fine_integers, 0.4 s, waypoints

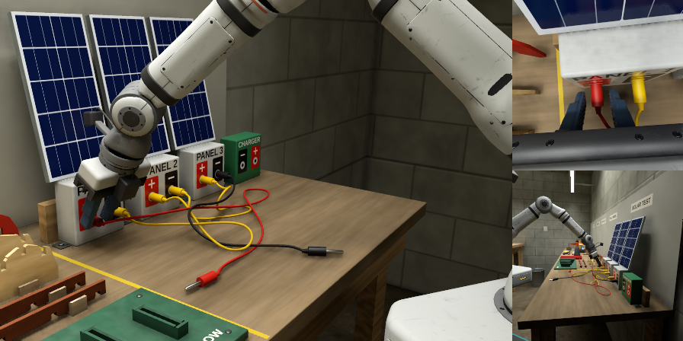R 554 499 53, 40 26 -88, 54 -84 0, 32. Camera -330 595 375, 88 -39 -26, -39 -92 3
55352,49923,5276,-27959,-8237,-7137,3159

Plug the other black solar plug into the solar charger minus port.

52483,44991,8819,-29556,-3971,-7406,3159
